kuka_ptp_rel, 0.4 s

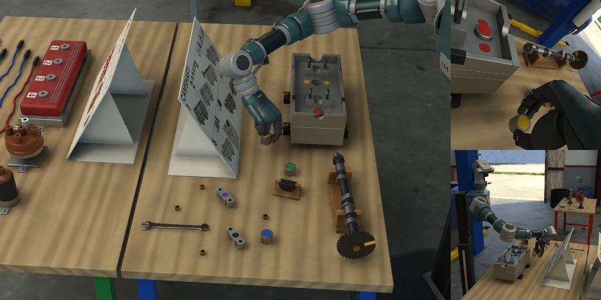R joints 60 45 -69 73 106 -89 -100, 511 -200 70, 1 -1 -100, -55 84 -1, 23, tips 15 27 124, 24 65 125, 6 66 125, -10 42 57, -22 41 52. Torso joints 754. Base. Camera 1044 1259 1308, -21 -74 -64, -96 27 0

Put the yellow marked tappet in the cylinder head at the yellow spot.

PTP_REL {A1 5.16, A2 4.44, A3 4.11, A4 7.74, A5 3.53, A6 -7.65, A7 6.98}
GRIP(8.3)
SET_thumb({thumb_x 0.1, thumb_y 5.2, thumb_z -1.2})
SET_index({index_x -1.1, index_y -2.5, index_z -0.4})
SET_middle({middle_x 0.2, middle_y -1.2, middle_z 0.2})
SET_ring({ring_x -0.9, ring_y 0.7, ring_z -0.5})
